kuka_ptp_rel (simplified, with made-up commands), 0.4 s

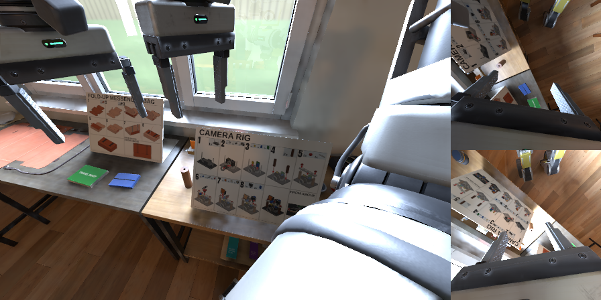R joints -18 141 50 113 -39 88 -128, 321 -180 430, 0 0 -100, 0 100 0, 77. L joints 118 5 -87 76 -63 101 -105, 402 -40 411, 0 0 -100, 0 100 0, 110. Torso joints 416. Base. Head -40 41. Camera 104 -54 537, 58 -48 -66, -64 -76 0

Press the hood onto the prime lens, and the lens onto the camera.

R: PTP_REL {A1 0.06, A2 0.05, A3 0.03, A4 0.06, A5 0.04, A6 0.01, A7 0.08}
L: PTP_REL {A1 -0.01, A2 0.11, A3 0.04, A4 0.22, A5 0.01, A6 -0.08, A7 0.12}
SET_base({forward 0.4, left -0.2, turn_left -6.97})
